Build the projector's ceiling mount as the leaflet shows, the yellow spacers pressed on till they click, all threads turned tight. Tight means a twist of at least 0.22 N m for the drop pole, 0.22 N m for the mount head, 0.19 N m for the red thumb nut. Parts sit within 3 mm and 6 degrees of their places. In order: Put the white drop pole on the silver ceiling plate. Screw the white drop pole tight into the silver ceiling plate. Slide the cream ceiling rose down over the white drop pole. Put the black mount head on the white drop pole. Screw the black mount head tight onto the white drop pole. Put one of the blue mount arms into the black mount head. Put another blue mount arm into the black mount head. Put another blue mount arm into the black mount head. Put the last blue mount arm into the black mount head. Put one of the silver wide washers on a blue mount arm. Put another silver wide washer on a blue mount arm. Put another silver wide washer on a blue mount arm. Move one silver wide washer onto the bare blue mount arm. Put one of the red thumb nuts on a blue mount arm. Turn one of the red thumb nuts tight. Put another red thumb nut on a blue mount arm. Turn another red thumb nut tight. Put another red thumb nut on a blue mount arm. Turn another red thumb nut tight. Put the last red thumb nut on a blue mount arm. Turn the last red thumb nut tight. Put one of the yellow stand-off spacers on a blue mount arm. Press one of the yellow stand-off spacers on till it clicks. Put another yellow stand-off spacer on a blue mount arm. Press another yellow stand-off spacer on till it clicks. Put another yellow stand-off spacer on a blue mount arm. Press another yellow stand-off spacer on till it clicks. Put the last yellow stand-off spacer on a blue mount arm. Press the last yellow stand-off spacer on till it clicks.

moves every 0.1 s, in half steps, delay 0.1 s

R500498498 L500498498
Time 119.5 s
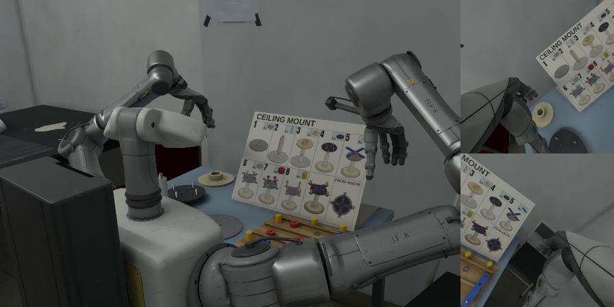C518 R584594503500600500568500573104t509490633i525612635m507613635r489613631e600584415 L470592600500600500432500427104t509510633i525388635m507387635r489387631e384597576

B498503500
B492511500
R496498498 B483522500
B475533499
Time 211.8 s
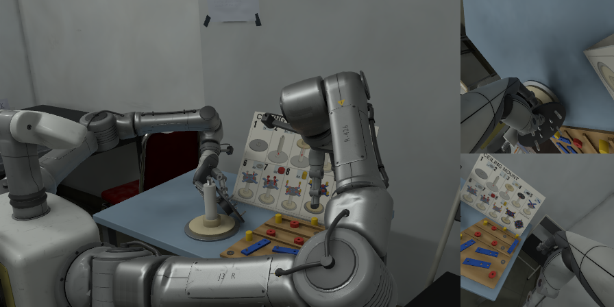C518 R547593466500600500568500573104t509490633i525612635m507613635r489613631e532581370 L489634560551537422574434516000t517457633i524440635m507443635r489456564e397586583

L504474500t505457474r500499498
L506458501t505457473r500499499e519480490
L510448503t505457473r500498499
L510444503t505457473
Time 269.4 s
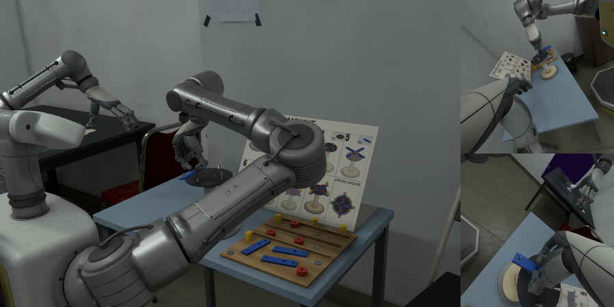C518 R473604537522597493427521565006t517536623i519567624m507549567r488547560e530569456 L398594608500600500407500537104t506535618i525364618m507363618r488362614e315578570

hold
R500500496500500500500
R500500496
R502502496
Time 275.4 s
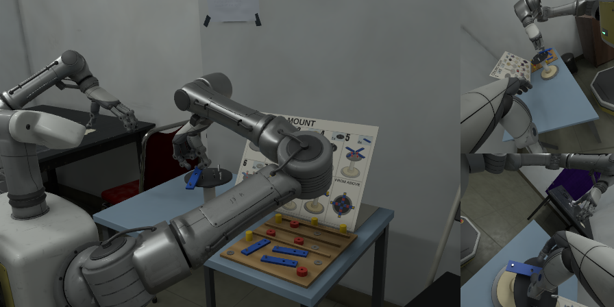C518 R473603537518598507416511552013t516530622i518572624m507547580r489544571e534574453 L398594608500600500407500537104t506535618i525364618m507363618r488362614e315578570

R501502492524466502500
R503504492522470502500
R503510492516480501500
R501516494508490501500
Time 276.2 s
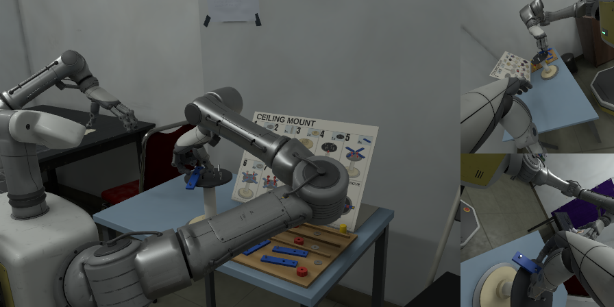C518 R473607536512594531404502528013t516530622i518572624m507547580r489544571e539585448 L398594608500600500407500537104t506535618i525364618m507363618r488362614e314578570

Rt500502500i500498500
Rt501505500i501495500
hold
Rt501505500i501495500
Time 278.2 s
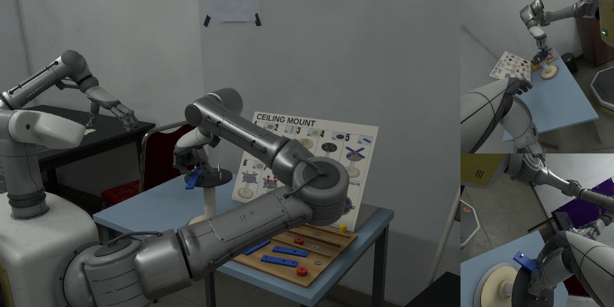C518 R473607536512594531404502528006t517535623i518566624m507548570r489545562e539585448 L398594608500600500407500537104t506535618i525364618m507363618r488362614e315578570

R500500500496506504500t501515494i503486493r500501499
R500500500493512509500t501516494
R502498500489518515500t501516494m500500499r499500499
R502498500486522517500t501516494
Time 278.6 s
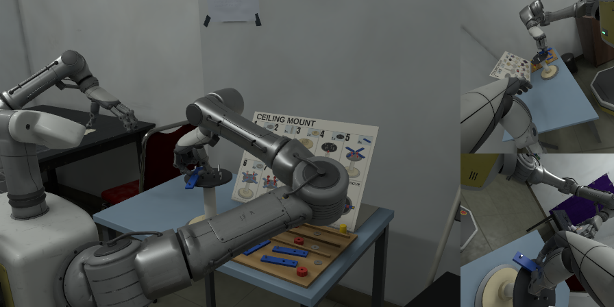C518 R473607536509596527406499533007t517535622i519566624m507549569r489547561e539585448 L398594608500600500407500537104t506535618i525364618m507363618r488362614e315578570

R502498500484524517500t501515494r500500499
R502498500484526517500t501515494
R502498500486524517500t501515494e500496496
R502498498488522517500t501515494
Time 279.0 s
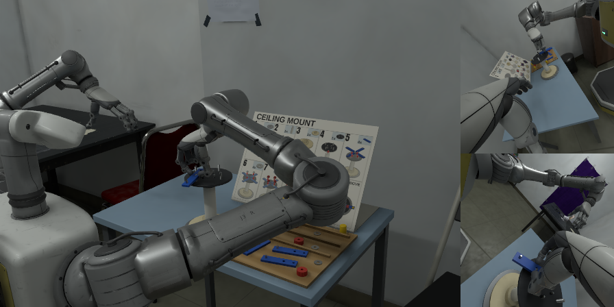C518 R473607537501599515414493550007t517535622i519566624m507549568r489546560e539585448 L398594608500600500407500537104t506535618i525364618m507363618r488362614e314578570

R500498498491518513500t501515494
R500498498491514509500t501515494
R500498498495508506500t501515494
R500498498t501515494
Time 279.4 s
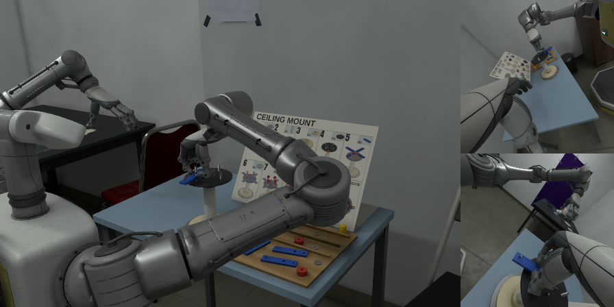C518 R473607537493599508421490561007t517535622i519566624m507549568r489546560e539584446 L398594608500600500407500537104t506535618i525364618m507363618r488362614e314578570

Rt501515494
Rt502515494
Rt502515494
Rt502515494
Rt502515494
Rt502515494
Rt502515494
Rt502515494
Rt502515494
R500500498497504506500t502515494
R502502498493508509500t502515494
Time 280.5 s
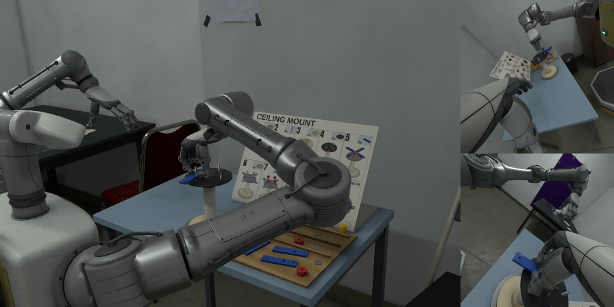C518 R473607537493599508421489561007t517535622i519566624m507549568r489546560e540585446 L398594608500600500407500537104t506535618i525364618m507363618r488362614e315578570

R502502498t502516494
R500502498t502515494
R500502498t502515494
R500502498
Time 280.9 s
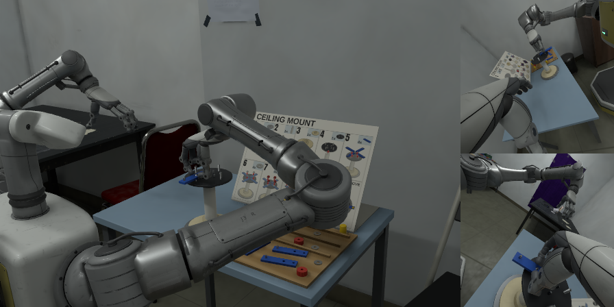C518 R473608537489599506424488564007t517535622i519566624m507549568r489546560e540586446 L398594608500600500407500537104t506535618i525364618m507363618r488362614e314578570

R500504498
hold
R500504498
R500504498
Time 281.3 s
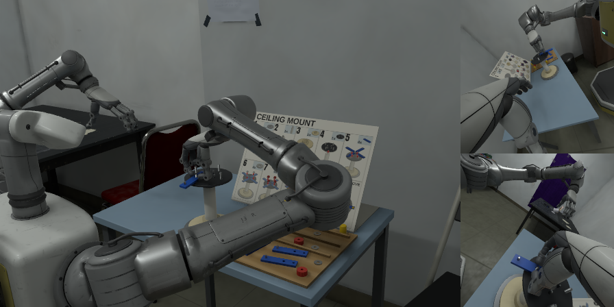C518 R473609537489599506424488564006t517535622i519566624m507549568r489546560e540586446 L398594608500600500407500537104t506535618i525364618m507363618r488362614e314578570

R500506498
R500506498
R500508498
R500498498
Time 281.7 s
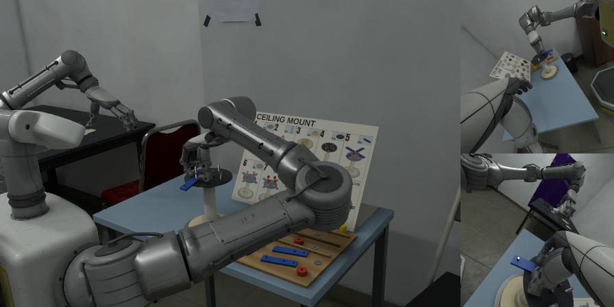C518 R473610537489599506424488564006t517535622i519567624m507549568r489546560e540587446 L398594608500600500407500537104t506535618i525364618m507363618r488362614e315578570

hold
hold
hold
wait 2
R500498498498502500500
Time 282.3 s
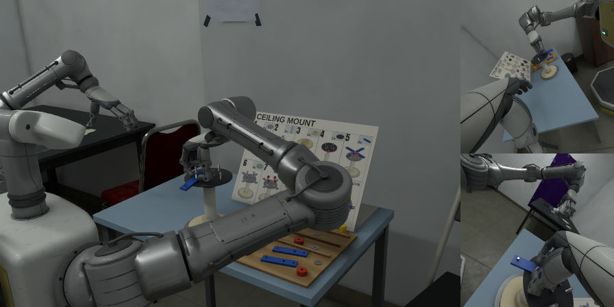C518 R473610537489599506424488564006t517535622i519566624m507549568r489546560e540587446 L398594608500600500407500537104t506535618i525364618m507363618r488362614e315578570

R500498498492504501500
R500498500486506505500
R500496500485508509500
R502498500485508511500
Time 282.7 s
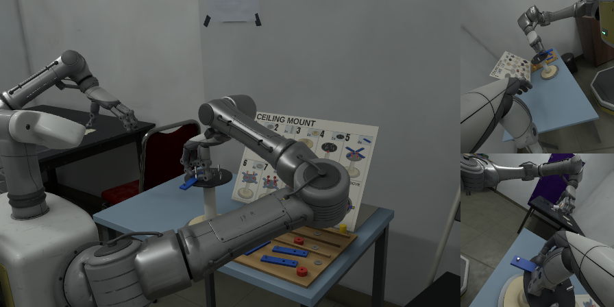C518 R473609537487599499426491567006t517535622i519566624m507549568r489546560e539586447 L398594608500600500407500537104t506535618i525364618m507363618r488362614e315578570

R502498500487506511500
R502498500489502509500
R502498498491496507500
R500500498495494506500
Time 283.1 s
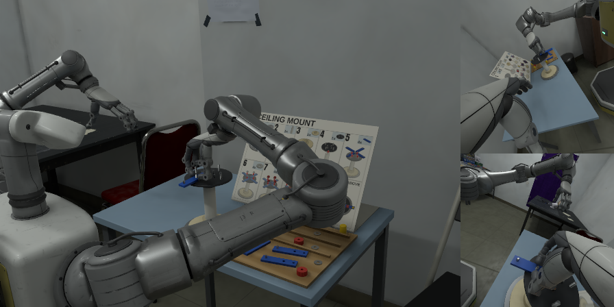C518 R473609537480597491429492570006t517535622i519566624m507549568r489546560e539586449 L398594608500600500407500537104t506535618i525364618m507363618r488362614e314578570

R500500498498494502500
R500500498500496500500
hold
hold
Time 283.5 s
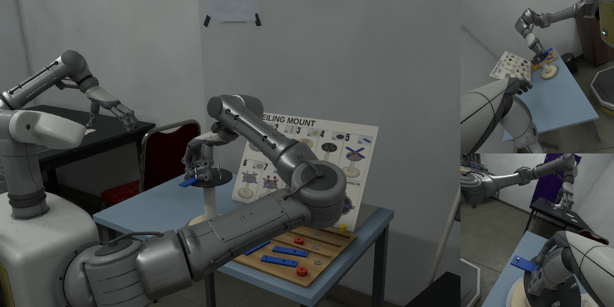C518 R473610537478597488427492567006t517535622i519566624m507549568r489546560e538588451 L398594608500600500407500537104t506535618i525364618m507363618r488362614e314578570

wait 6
R500500498
R500502498
R500504498
hold
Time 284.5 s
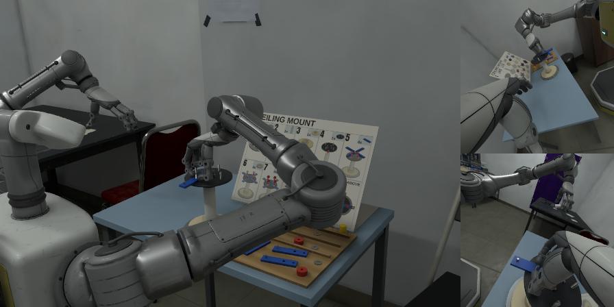C518 R473610537479597489427492568006t517535622i519566624m507549568r489546560e539588451 L398594608500600500407500537104t506535618i525364618m507363618r488362614e314578570

hold
hold
Rt502509498i501492497
R500498498t500501500i500499500
Rt500499500i500501500
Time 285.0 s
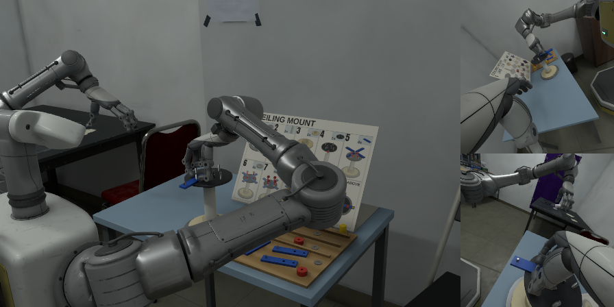C518 R473610537479597489427492568006t517535622i519566624m507549568r489546560e539588451 L398594608500600500407500537104t506535618i525364618m507363618r488362614e315578570

hold
Rt500498500i500502500
Rt499497500i499503500m500499502r500499502
Rt500497500i499504500m500499506r500499505
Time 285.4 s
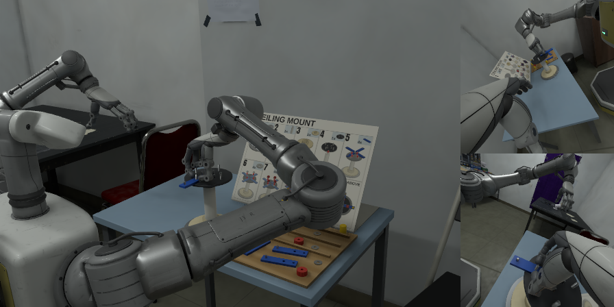C518 R473610537479597489427492568008t517534622i519568624m507549568r489546560e539588451 L398594608500600500407500537104t506535618i525364618m507363618r488362614e315578570

R500498496t500497500m500498508r500499506
Ri499501500m500499508r500499506
Rr500499505
Rm499501503r500499504
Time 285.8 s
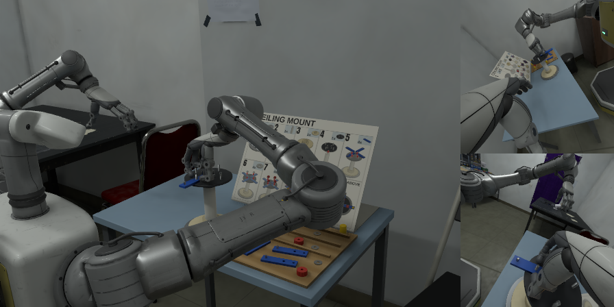C518 R473610537479597489427492568012t516531622i518571624m507546577r489545567e539588451 L398594608500600500407500537104t506535618i525364618m507363618r488362614e314578570

hold
R500498496
Rm500500501
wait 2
R503480494
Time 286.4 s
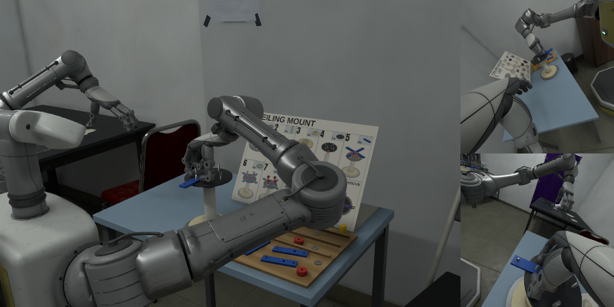C518 R473610537479597489427492568013t516530622i518571624m507547580r489544571e539588451 L398594608500600500407500537104t506535618i525364618m507363618r488362614e314578570

R511464491
R534464475502500498500
R562476457502502496500e517490449
R590494440505504492500e525498422
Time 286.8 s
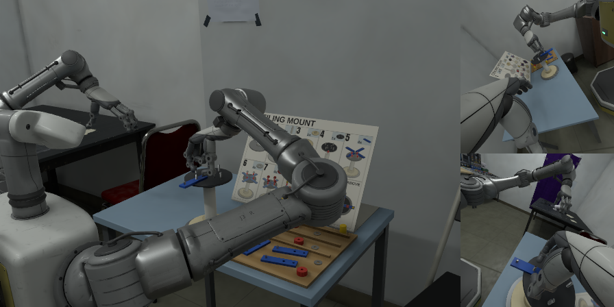C518 R476605535479597489427492568013t516530622i518571624m507547580r489544571e539586449 L397594608500600500407500537104t506535618i525364618m507363618r488362614e314578570

R601510429507504489500e526506408
R601540429509504487500
R590568438509506487500
R571594450507506487500
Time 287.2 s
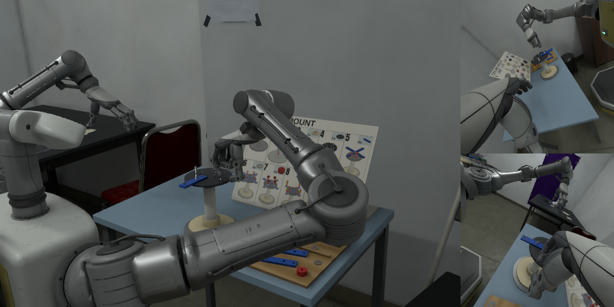C518 R496608522486599495428493569013t516530622i518571624m507547580r489544571e544588429 L398594608500600500407500537104t506535618i525364618m507363618r488362614e314578570

R556610461507504485500
R539614471505504486500e507544444
R528608476505504490500e504540456
R518584483e502534472
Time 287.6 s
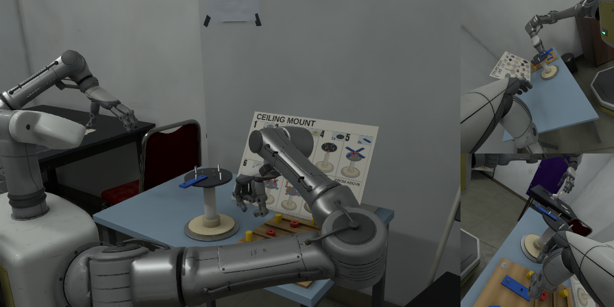C518 R509629514495600501431496572013t516530622i518571624m507547580r489544571e547597414 L398594608500600500407500537104t506535618i525364618m507363618r488362614e314578570

R509556491502500496500
R502528496
hold
hold
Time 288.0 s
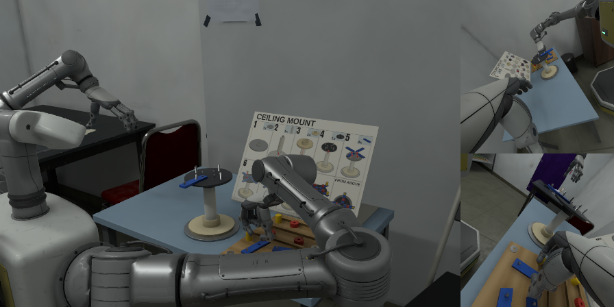C518 R511643512498600502431497572013t516530622i518571624m507547580r489544571e547602409 L398594608500600500407500537104t506535618i525364618m507363618r488362614e314578570

hold
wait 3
R500514498
R500528500
R500530500
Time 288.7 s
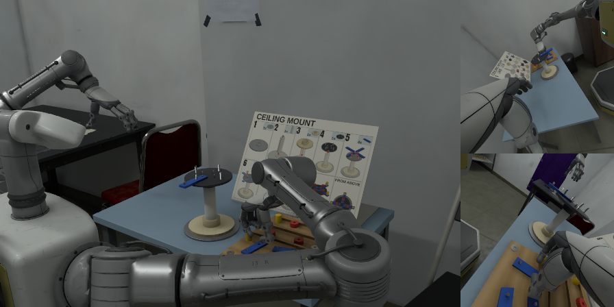C518 R511645512498600502431497572013t516530622i518571624m507547580r489544571e547603409 L398594608500600500407500537104t506535618i525364618m507363618r488362614e315578570

R500522498t500502500i500498500
R500512498t501505500i501495500
Ri501495500
R500500498t501505500i501495500
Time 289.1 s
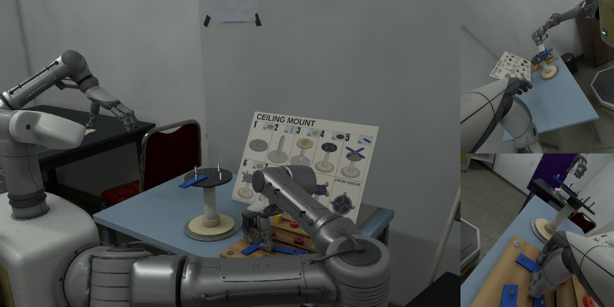C518 R512649513498600502431497572008t517533622i518568624m507547580r489544571e547606409 L398594608500600500407500537104t506535618i525364618m507363618r488362614e315578570

Rt501505500i500497500
Rt500505499i500495498m500500499
Rm500500498r500500498
Rt500504498i501495497m500500497r500500497
Rm500500497
Rt500505498r500500498
hold
Rt501506498i501494498m500500498r500501498
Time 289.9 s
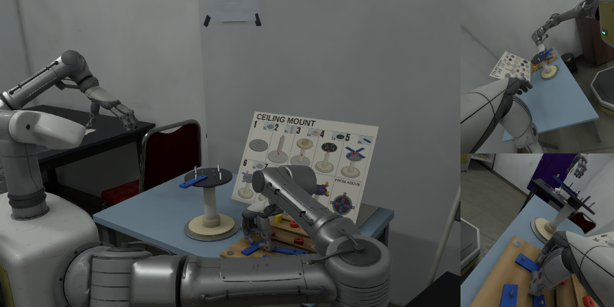C518 R512649513498600502431497572006t517535622i519566623m507547576r489544567e547606409 L398594608500600500407500537104t506535618i525364618m507363618r488362614e315578570

Rt501508498i501493498
Rt501508497i501492497m500501497r500501498
Rt500509497i501491497
R498498498500502500500t501510496i502490496m500500498r500500498
R498482498t501511496
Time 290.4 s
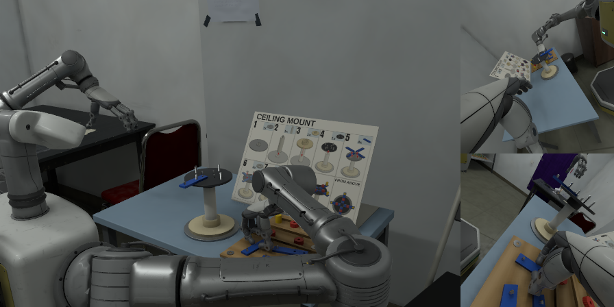C518 R511649513498600502431497573006t517535622i519566624m507548572r489545564e547606409 L398594608500600500407500537104t506535618i525364618m507363618r488362614e315578570

R498460500500506500500t501512496i502489495m500500498r500500498
R492430505498516498500t501513496i502488495
R485408513496528496500t501513495i502487494m500501498r500501499
R478392520494540495500t501514495i502486493r500501499e494432526
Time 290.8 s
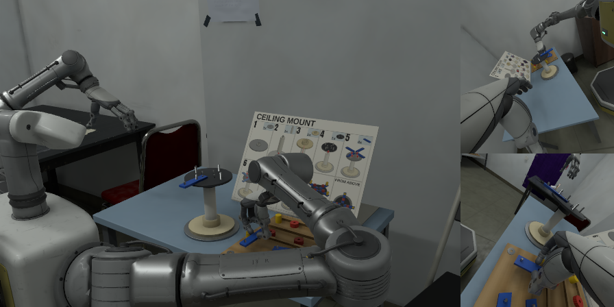C518 R510639514499600501437498578006t517535622i519567624m507548571r489545563e547602410 L398594608500600500407500537104t506535618i525364618m507363618r488362614e315578570

R476384526492552495500t501514495i501485493m500500499r500501499e489418535
R469382529490560495500t501515494m500500499r500501499
R463384535488568495500t501515494m500500498r500500499
R454394548488570497500t501515494i503485492r500500499
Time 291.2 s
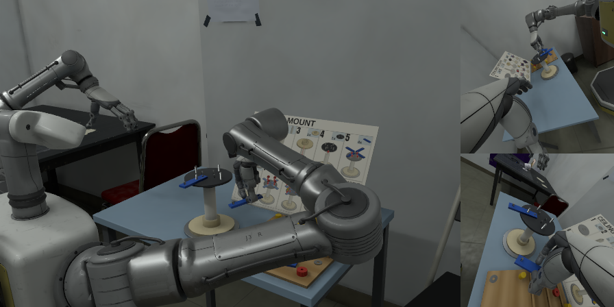C518 R505616519501600494471506596006t517535622i518567624m507548569r489547561e545586417 L398594608500600500407500537104t506535618i525364618m507363618r488362614e315578570

R443408559488572499500t501515494
R431432572488572501500t501515494
R423454582490570501500t501515494
R416482587490566501500t501515494e422442630
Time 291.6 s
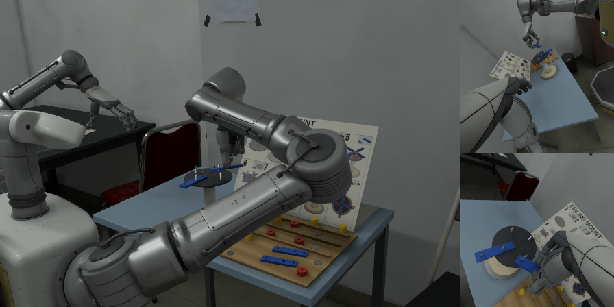C518 R493599532496599485521515596006t517535622i518567624m507548568r489546561e537569437 L398594608500600500407500537104t506535618i525364618m507363618r488362614e315578570

R416502585492560503500t501515494e417456623
R423516578494548503500t501515494e422474610
R434522566496536504500t501515494
R454524546498524502500t501515494
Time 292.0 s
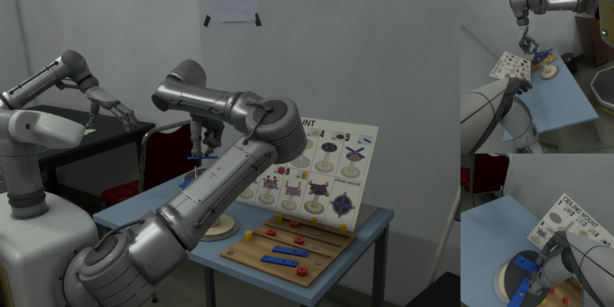C518 R474599551487598482558522578006t517535622i518567624m507548568r489546561e517558466 L398594608500600500407500537104t506535618i525364618m507363618r488362614e315577570

R471524528500512500500t501515494
R487514511502504500500t501515494
Rt501515494
R500500496t501515494
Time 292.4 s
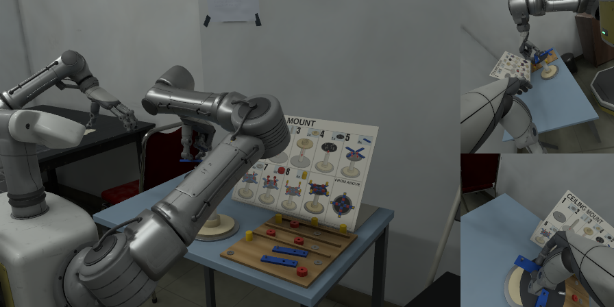C518 R471603555486597482563523575006t517535622i518567624m507548568r489546561e514559471 L398594608500600500407500537104t506535618i525364618m507363618r488362614e315577570

Rt501515494
Rt501515494
Rt501515494
Rt501515494
Rt501515494
Rt501515494
Rt501515494
Rt501515494
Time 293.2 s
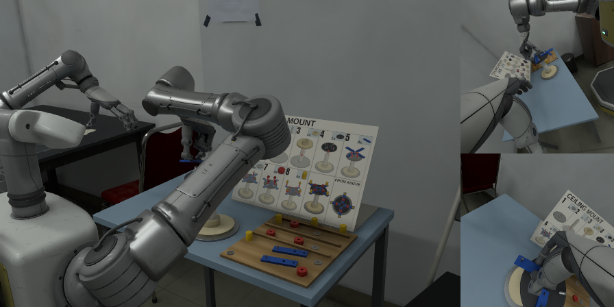C518 R471603555486597483562522575006t517535622i518567624m507548568r489546561e514559471 L398594608500600500407500537104t506535618i525364618m507363618r488362614e314577570

Rt501515494
R500498496502502502500t501515494
R501502494513504511500t501515494
R503506490524504520500t501515495
R505504490519504516500t500515495i503484492
R503500494507502507500t500515494
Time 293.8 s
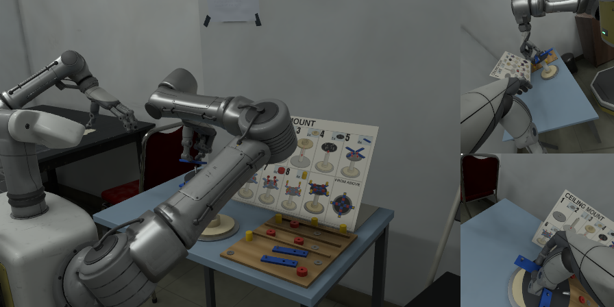C518 R470604555479597491562520575006t517535622i518567624m507548568r489546561e519562468 L397594608500600499407500537104t506535618i525364618m507363618r488362614e314577570

Rt500515494
Rt501515494
Rt500515494
Rt500515494
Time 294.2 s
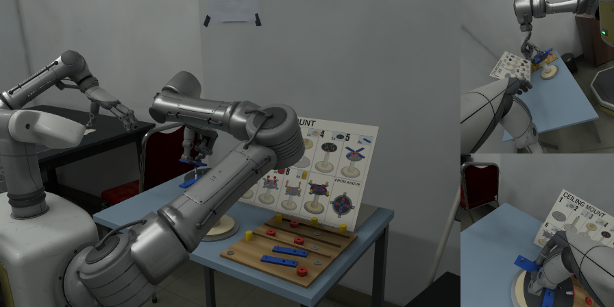C518 R470604555476597495562520576006t517535623i518566624m507548568r489546561e521563466 L397594608500600500407500537104t506535618i525364618m507363618r488362614e314577570

Rt500515494
Rt500515494
Rt500515494
Rt500515494
Rt500515494
R500500496500500502500t500515494
R500502498500500504500t500515494
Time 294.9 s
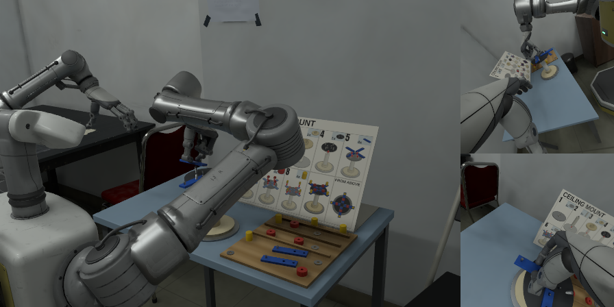C518 R471604555476597494562520576006t517535623i518566624m507548568r489546561e521563466 L398594608500600500407500537104t506535618i525364618m507363618r488362614e314577570

R500502498t500515494
R500502498500500502500t500515494
R500502496t500515494
R500502496t500515494
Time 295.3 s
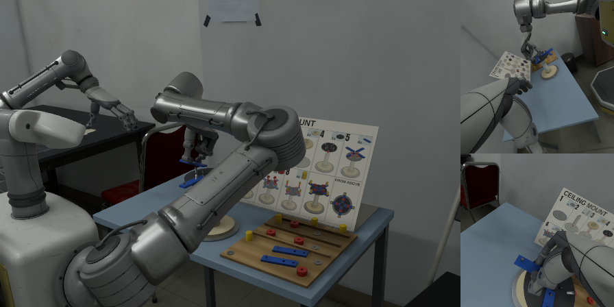C518 R470605555474596494562521575006t517535623i518566624m507548568r489546561e521564466 L398594608500600500407500537104t506535618i525364618m507363618r488362614e314577570

R498500496t500515494
R498500496t500515494
R499500494502500498500t500515494
R499500494507500495500t500515494
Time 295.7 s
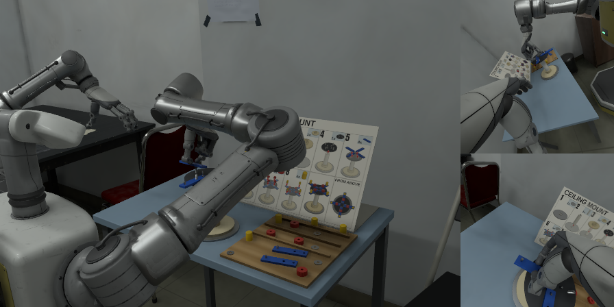C518 R470605555474596494562521575006t517535623i518566624m507548568r489546561e521564466 L398594608500600500407500537104t506535618i525364618m507363618r488362614e314577570

R497498494513500489500t500515494
R497498494520500484500t500515494
R497500492522500482500t500515494
R497502492522500484500t500515494
